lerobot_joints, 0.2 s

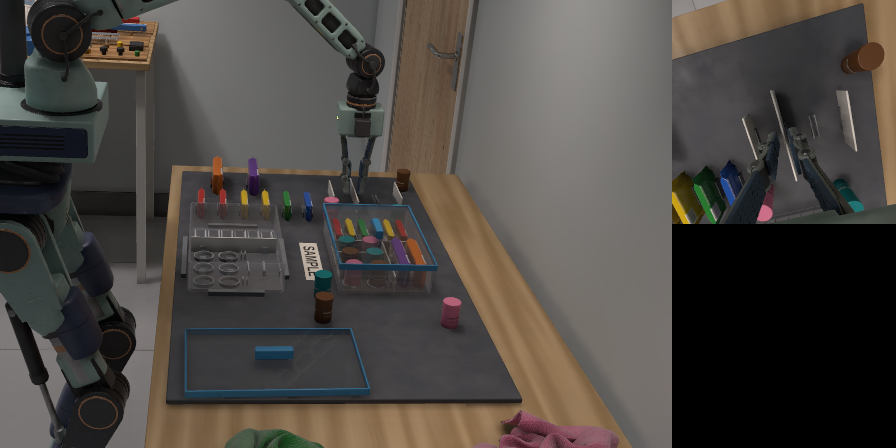R joints -14 62 1 70 -1 48 104, 629 150 52, 0 0 -100, 100 1 0, 18. Torso joints 407. Base. Camera 298 -1783 822, 14 90 -41, 99 -12 8
{"j1.pos": -13.9, "j2.pos": 62.0, "j3.pos": 0.6, "j4.pos": 69.9, "j5.pos": -1.1, "j6.pos": 48.0, "j7.pos": 104.5, "grip.pos": 13, "t1.pos": 407.1, "forward.pos": 0.0, "left.pos": 0.0, "turn_left.pos": 0.0}

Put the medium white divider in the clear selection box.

{"j1.pos": -13.9, "j2.pos": 62.4, "j3.pos": 0.5, "j4.pos": 70.0, "j5.pos": -1.1, "j6.pos": 47.4, "j7.pos": 104.5, "grip.pos": 13, "t1.pos": 407.2, "forward.pos": -0.1, "left.pos": -0.2, "turn_left.pos": 0.0}
